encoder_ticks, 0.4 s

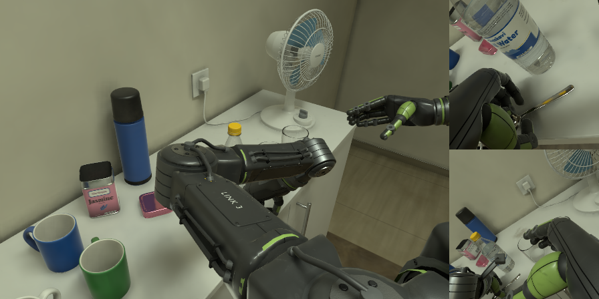R joints 123 43 -142 99 -137 -26 -45, 527 -75 235, -21 91 -37, 98 22 0, 93, tips 15 -7 125, 21 101 126, 4 100 125, -13 101 122, -28 99 105. L joints 83 26 -100 96 57 -106 135, 500 168 15, -1 1 -100, -42 -91 0, 11, tips 17 -28 107, 18 -66 107, 6 -43 74, -10 -40 66, -22 -39 60. Torso joints 374. Camera -72 346 585, 83 -13 -55, -15 -99 2
3451,2539,432,3169,493,1754,1542,93,15,-7,125,21,101,126,4,100,125,-13,101,122,-28,99,105,2995,2348,914,3140,2701,845,3587,11,17,-28,107,18,-66,107,6,-43,74,-10,-40,66,-22,-39,60,374

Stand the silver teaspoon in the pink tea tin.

3451,2539,432,3169,493,1753,1542,93,15,-7,125,21,101,126,4,100,126,-13,101,122,-28,101,104,2991,2346,915,3135,2696,849,3584,11,17,-28,107,17,-66,107,7,-43,74,-10,-40,66,-21,-39,60,374
